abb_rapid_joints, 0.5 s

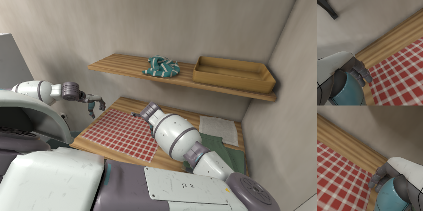R joints 59 58 -58 120 28 -71 63, 642 -240 870, 2 0 -100, 100 -4 2, 68, tips 21 14 153, 30 102 155, 5 102 155. L joints 65 54 -65 118 29 -70 62, 660 193 876, 2 0 -100, -100 4 -2, 69, tips 21 -13 153, 30 -102 154, 6 -103 154. Torso joints 503. Base. Camera 24 -452 1504, 78 26 -57, 33 -94 2
T_ROB_R: MoveAbsJ [58.7,57.6,-58.5,120.1,28.1,-71.0,62.9], vmax, fine, tool0;
T_ROB_R: g_MoveTo 68.0;
T_ROB_R: Set_thumb [20.9,13.9,153.2];
T_ROB_R: Set_index [29.5,102.3,154.9];
T_ROB_R: Set_middle [5.4,102.3,154.8];
T_ROB_L: MoveAbsJ [65.4,53.8,-64.6,118.2,29.3,-70.4,62.0], vmax, fine, tool0;
T_ROB_L: g_MoveTo 68.6;
T_ROB_L: Set_thumb [21.2,-13.4,153.2];
T_ROB_L: Set_index [30.2,-102.1,154.4];
T_ROB_L: Set_middle [5.5,-102.7,154.5];
Set_torso [502.5];
Set_base [0.0,0.0,0.0];

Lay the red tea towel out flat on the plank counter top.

T_ROB_R: MoveAbsJ [57.0,56.6,-58.9,118.1,25.8,-69.3,63.6], vmax, fine, tool0;
T_ROB_R: Set_thumb [21.0,14.4,153.2];
T_ROB_R: Set_index [29.5,101.8,154.9];
T_ROB_R: Set_middle [5.4,102.5,154.8];
T_ROB_L: MoveAbsJ [63.5,52.7,-65.1,115.3,27.1,-67.8,61.8], vmax, fine, tool0;
T_ROB_L: g_MoveTo 68.8;
T_ROB_L: Set_thumb [21.3,-13.9,153.2];
T_ROB_L: Set_index [30.1,-101.5,154.5];
T_ROB_L: Set_middle [5.5,-102.1,154.6];
Set_base [-0.1,0.0,0.0];
